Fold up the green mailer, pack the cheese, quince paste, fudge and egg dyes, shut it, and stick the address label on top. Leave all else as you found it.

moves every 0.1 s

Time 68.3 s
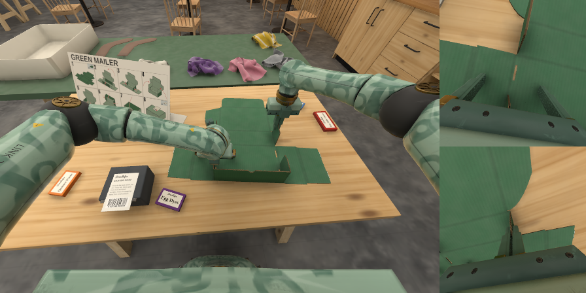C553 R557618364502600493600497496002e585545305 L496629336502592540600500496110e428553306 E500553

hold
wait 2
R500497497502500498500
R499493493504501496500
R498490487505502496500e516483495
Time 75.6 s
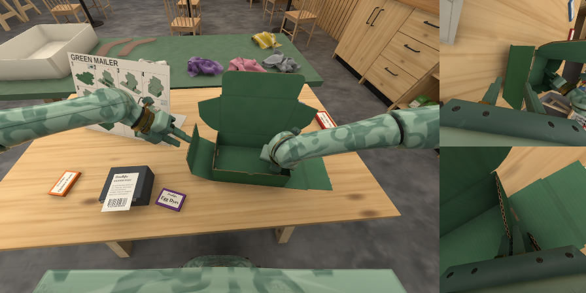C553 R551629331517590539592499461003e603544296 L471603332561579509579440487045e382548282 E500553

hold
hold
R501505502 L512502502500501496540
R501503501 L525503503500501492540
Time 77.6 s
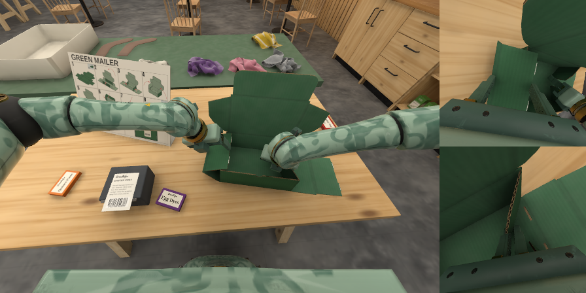C553 R552629331519590540592499460008e604544296 L499611332542588522591461485073e407548301 E500553

L505507499500500497472
L505509499500500498500
L506512500501499502500
R499506501501501502508 L507516501502498506500e517501507
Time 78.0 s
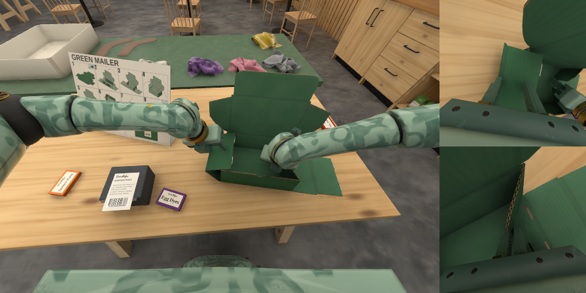C553 R552629331518590540592499461007e603543297 L498611332538589525592465484046e408548302 E500553

L508523502503497512500
R499506502502500501500 L508530503505496518500
R502502503500500500508 L502502503500500500500
R503502503499501500508 L502502503500500501500
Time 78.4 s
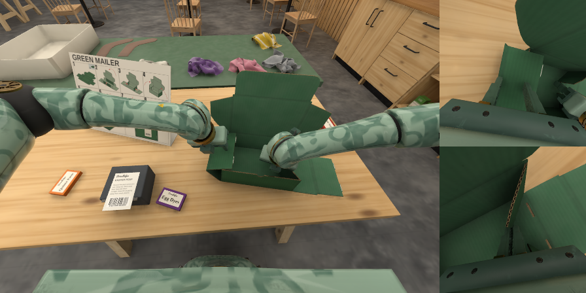C553 R551629331519591538592498460004e603543297 L499611332529591529596474485045e414545305 E500553

R502502504501500501508
L502503503
L499503500
R501502501501500500508
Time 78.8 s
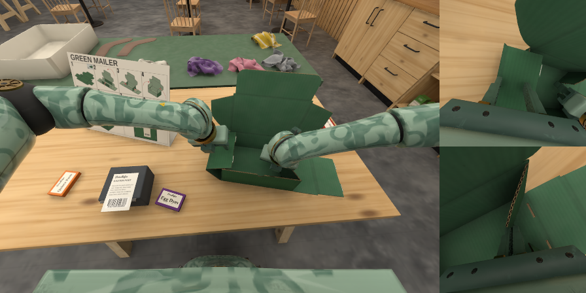C553 R551629331518591538592498460004e603543296 L500611333528591530596476485045e415544305 E500553

L499503500500500501530
L497503501499502501500
L495504502499505501500
L498505502498505496500
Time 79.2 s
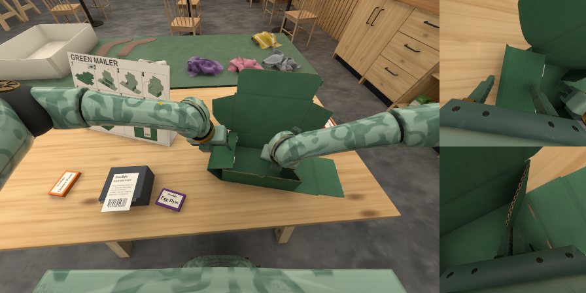C553 R551629331519590538592498460004e603543296 L499611333530591527595474481075e413544304 E500553

L499507501497504490500
L500508501497503487500
L502507500497503486500
L502505500498502490500
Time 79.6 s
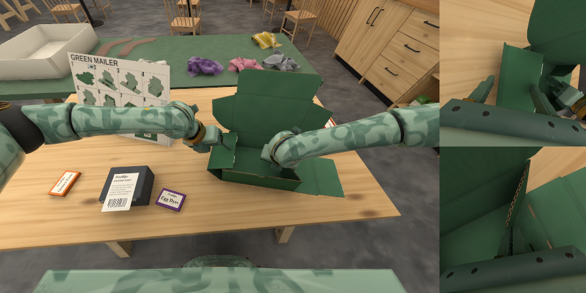C553 R552629331519590538592498461004e603543296 L500613333550584521586454478075e406551300 E500553

hold
L500502500500500500500
hold
R499503500
L501501499500500499500
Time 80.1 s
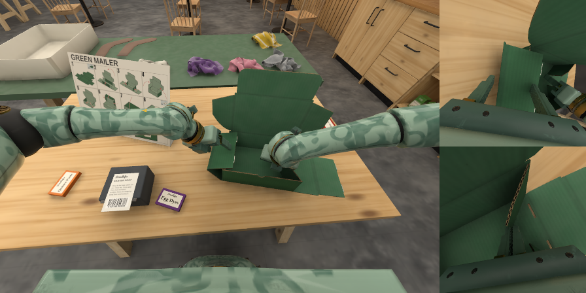C553 R552629331519590539592498461004e603543296 L500614333552583520585452478075e404553299 E500553

L502499497499501496500
L502498495498502494500
L503498497499501496500
L505499498
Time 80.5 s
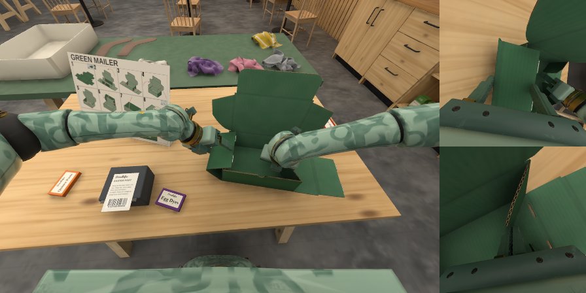C553 R552629331519590539592498461004e603543296 L502613332558579518581446478075e403554297 E500553

L506499498
L506499499500500501500
L506499499
L506500499500500501500
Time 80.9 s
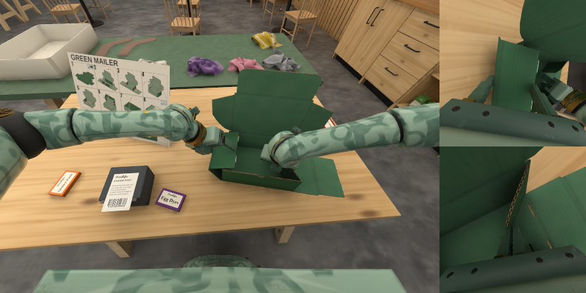C553 R551629331519590539592498460004e603543296 L504612331557580518582447478075e405554298 E500553

L505500499500500502500
L505500499501500502500
L506500499501499502500
L506500499501499502500
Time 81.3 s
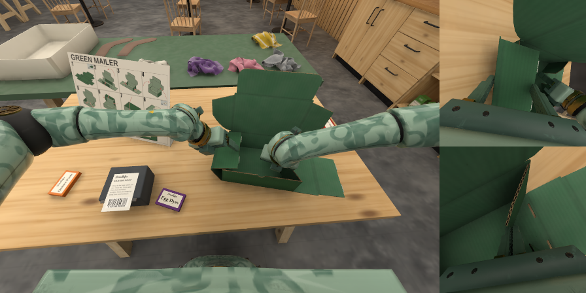C553 R552629331519590539592498460004e603543296 L506612331554582520584450478075e407554300 E500553

L506500499501500503500
L505500499
L505500499500500502500
L506500499500500503500
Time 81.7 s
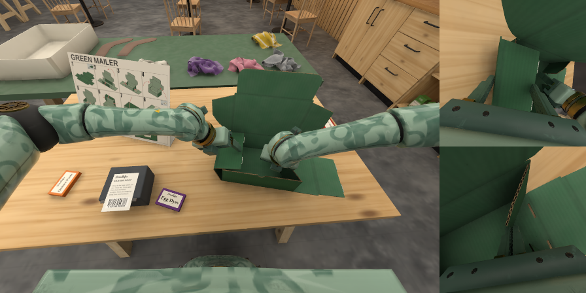C553 R552629331519590539592498460004e603543296 L508612330551584521586454478075e411553302 E500553

L506500499501499503500
L505500499501499503500
L506500499500500503500
L505500499500500503500
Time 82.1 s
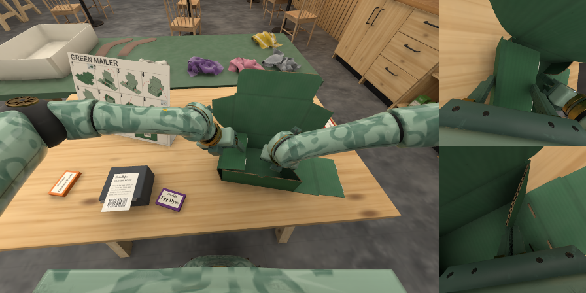C553 R551629331519590538592498460004e603543296 L511612330546586522588458479076e415551303 E500553

L503500500
L501500500
hold
hold
L499502501501500502485
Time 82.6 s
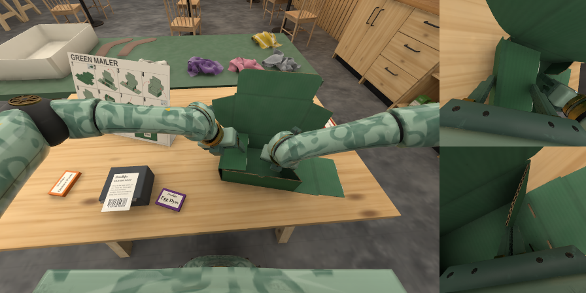C553 R551629331519590538592498460004e603543296 L511612330545587522589459478075e416551304 E500553

L497505502502499504500
L498509503502498510500
L499512503503497516500
L498513504504496518500
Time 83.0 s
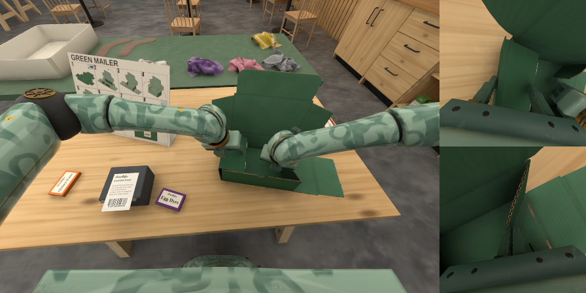C553 R551629331519591538592497460004e602543297 L510615331533591526594472479065e422549306 E500553

L497514505503497516500
L497510505502498510500
L498504502
hold
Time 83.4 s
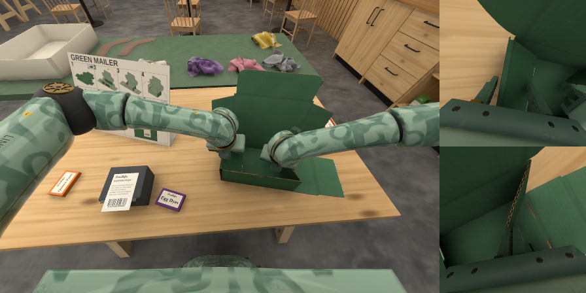C553 R551629331519591538592497461003e602543296 L510619332518594530597487481061e430547308 E500553

hold
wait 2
L498502501501500500484e499498500
L498505501502500500500
L498511502503498507500
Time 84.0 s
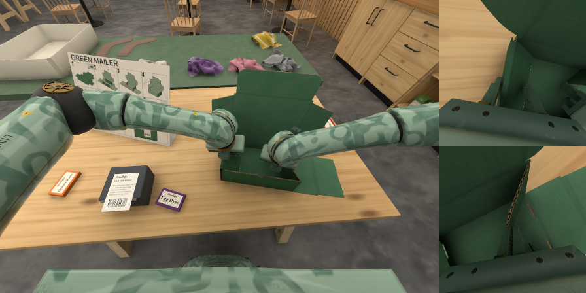C553 R551629331519591538592498461003e603543296 L509619332518593531597487481045e430547308 E500553

L499515502503497514500
L501509502502498511500
hold
hold
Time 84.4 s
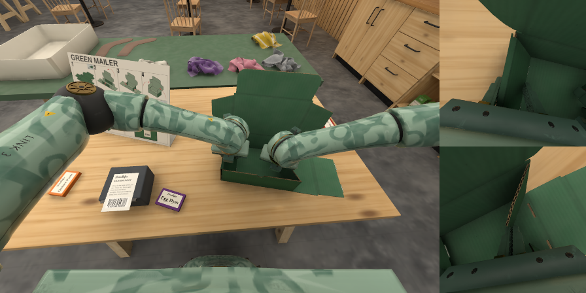C553 R551629331519591538592498460003e602543296 L509624333505594534599501484045e439547308 E500553

hold
L491500500500500500460
L484501501500500500460
L489500500500500500470
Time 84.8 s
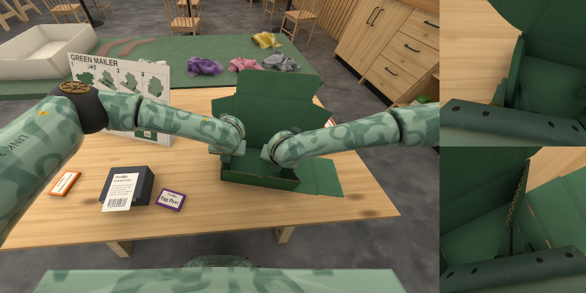C553 R551629330519591538592498461003e602543297 L507624333505594534599500484024e435547308 E500553

L494501500
hold
hold
L500503500
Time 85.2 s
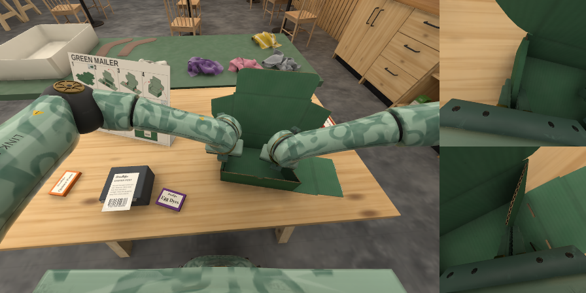C553 R551629331519591538592497461003e602543297 L505623333506594534599500484009e434547308 E500553

hold
L500503500500501501497
hold
R502504502501501501508
L500503500500500500508
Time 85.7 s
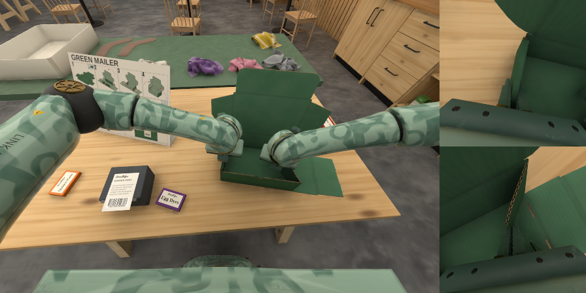C553 R551629331518591537592498461003e603543297 L505623333505594534599501484009e434546308 E500553

hold
L500503500500500500508
hold
hold
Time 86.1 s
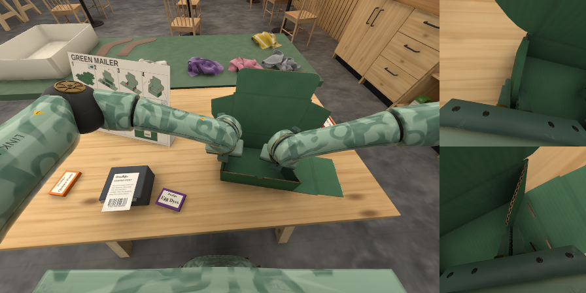C553 R551629331518591537592498460003e603543297 L505623333505594534599500484009e434547308 E500553

hold
L500509500
L500516500
L500520500499501501508
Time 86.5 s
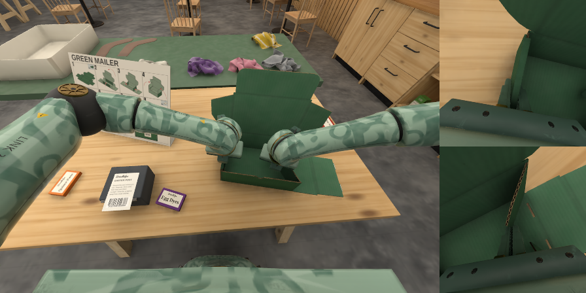C553 R551629331518591537592498460003e603543297 L505625334505594535599500484010e435548308 E500553

L500520500
L500515500500500500500
L499512500
L499513500
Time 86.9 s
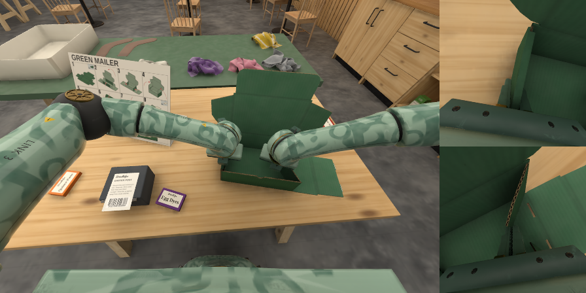C553 R551629331518591537592498460003e603543297 L505629334505594533599501484010e435551308 E500553

L499513500
hold
hold
R500478498502500500510
